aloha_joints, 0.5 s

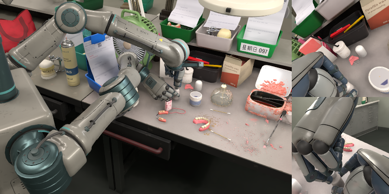R joints 98 -23 60 44 21 130 -44, 639 62 29, 76 -17 -63, -22 -98 0, 3, tips 13 29 122, 16 61 122, 7 33 70, -8 28 64, -17 31 57. L joints 130 -4 34 70 -42 -81 125, 648 62 65, 0 0 -100, -65 -76 0, 1, tips 13 -40 121, 22 -49 119, 5 -62 125, -8 -29 64, -17 -31 56. Torso joints 631. Camera 29 -677 694, 44 68 -58, 84 -54 0
[2.273, -0.071, 0.586, 1.230, -0.732, -1.412, 2.184, 0.01, 0.013, -0.040, 0.121, 0.022, -0.049, 0.119, 0.005, -0.062, 0.125, -0.008, -0.029, 0.064, -0.017, -0.031, 0.056, 1.704, -0.400, 1.041, 0.773, 0.364, 2.267, -0.760, 0.03, 0.013, 0.029, 0.122, 0.016, 0.061, 0.122, 0.007, 0.033, 0.070, -0.008, 0.028, 0.064, -0.017, 0.031, 0.057, 0.631]

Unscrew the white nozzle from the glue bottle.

[2.172, -0.191, 0.520, 0.975, -0.462, -1.702, 2.431, 0.00, 0.023, -0.064, 0.108, 0.022, -0.050, 0.120, 0.005, -0.035, 0.109, -0.009, -0.029, 0.062, -0.016, -0.031, 0.057, 1.703, -0.401, 1.042, 0.772, 0.365, 2.267, -0.758, 0.00, 0.025, 0.069, 0.101, 0.024, 0.024, 0.104, 0.007, 0.033, 0.070, -0.008, 0.028, 0.063, -0.016, 0.031, 0.058, 0.631]
